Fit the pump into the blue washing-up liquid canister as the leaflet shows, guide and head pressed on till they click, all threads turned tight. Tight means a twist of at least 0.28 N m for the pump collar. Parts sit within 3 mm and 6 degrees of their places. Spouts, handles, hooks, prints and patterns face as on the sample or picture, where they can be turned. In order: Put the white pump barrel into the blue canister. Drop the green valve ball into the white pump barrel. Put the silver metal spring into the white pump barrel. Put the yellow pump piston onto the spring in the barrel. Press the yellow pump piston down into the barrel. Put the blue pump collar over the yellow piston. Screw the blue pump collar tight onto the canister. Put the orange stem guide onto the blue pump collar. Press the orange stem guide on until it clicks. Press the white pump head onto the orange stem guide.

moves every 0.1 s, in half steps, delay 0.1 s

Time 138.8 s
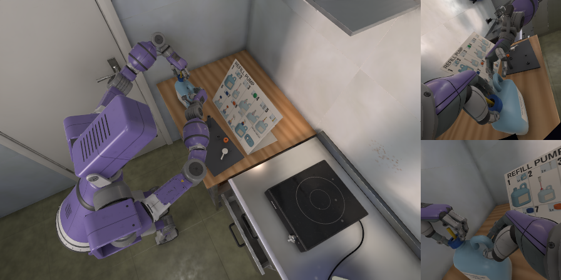C562 R461732445448550569580499560022t515528625i521565626m504565625r488566622e468709322 L445725466501600500411501546036t515479624i524428625m506428625r490457556e377698430

L500500500500480502500t500502500i500498500m500498500
L500500500500456500500t500506500i500495500m500494500r500501502
L498498500500426500500m500496500r500501505
L498500500500404500500t501503500m500497500r500501505
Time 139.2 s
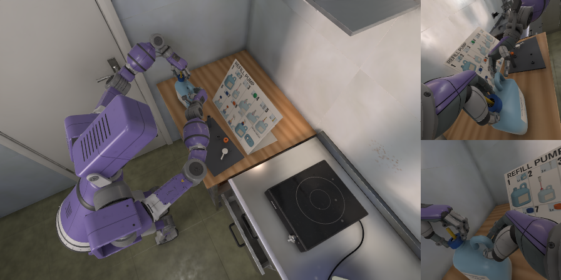C562 R461732445448550569580500560022t515528625i521565626m504565625r488566622e468709322 L445725466500600500406500533042t514482624i524425625m506425625r490458556e373699430

L500498500500394498500i499499500r500501506e419478494
L502500498500390498500r500501505
L502500498500390498500r500501504
L502502498498390498500
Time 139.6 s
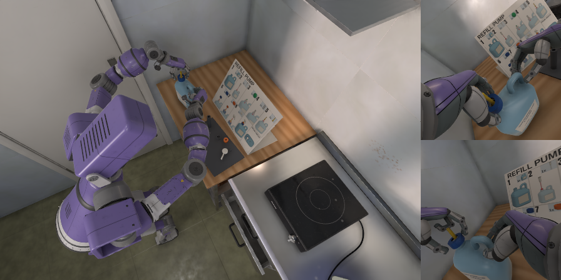C562 R461732445448550569580499560022t515528625i521565626m504565625r488566622e468708322 L444725466499600500407499463048t515485624i524422625m506422625r490459564e357697429

L502498502500392498500
L502498502500390500500
L502500500500388500500
L500500500500392500500
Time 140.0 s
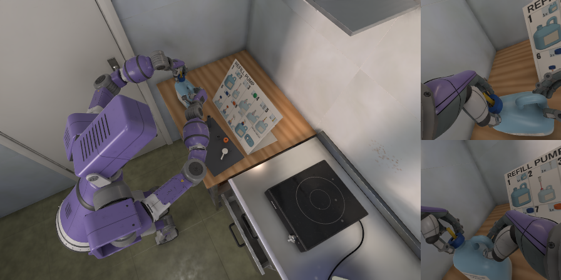C562 R461732445448550569580499560022t515528625i521565626m504565625r488566622e468709322 L445725466500600500459500409048t515485624i523422625m506422625r490460565e364700430

L500500498500412502500e584512495
L502500498500432502500e564492497
L502500498498444502500e541458504
R500500500 L502500498498446502500e531424509
